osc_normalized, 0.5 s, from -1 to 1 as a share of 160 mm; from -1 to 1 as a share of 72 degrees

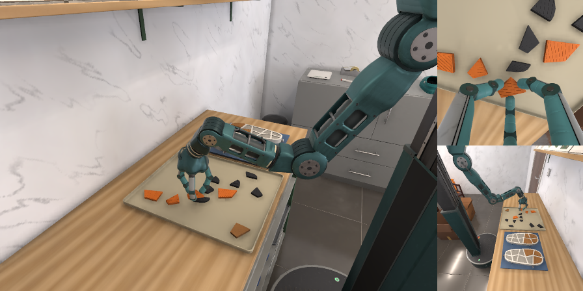R 557 -27 64, 0 5 -100, -90 44 3, 30, tips 0 -22 152, 21 12 152, -20 12 152. Base. Camera 416 602 622, 9 -85 -51, -99 -11 1

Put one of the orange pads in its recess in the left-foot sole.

[-0.244, -0.632, 0.199, 0.056, 0.051, -0.467, 0.81, 0.000, 0.014, -0.007, -0.015, -0.009, -0.012, 0.013, -0.008, -0.007, 0.000, 0.000, 0.000]
